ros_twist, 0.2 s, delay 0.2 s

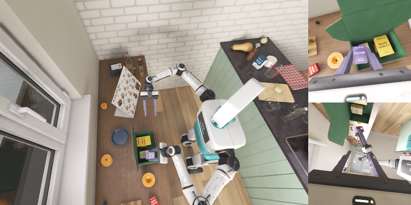R 495 -131 350, 1 94 -34, -100 -1 -7, 60. L 519 122 175, 58 -8 -81, -8 -100 4, 49. Base. Camera 513 319 1306, -5 -50 -87, -100 9 0

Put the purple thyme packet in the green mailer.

right_twist: {linear: {x: 0.000, y: 0.000, z: 0.000}, angular: {x: 0.00, y: 0.00, z: 0.00}}
right_gripper: {position: 0.060}
left_twist: {linear: {x: 0.016, y: -0.052, z: -0.061}, angular: {x: 0.06, y: -0.29, z: 0.15}}
left_gripper: {position: 0.047}
cmd_vel: {linear: {x: 0.000, y: 0.000}, angular: {z: 0.00}}
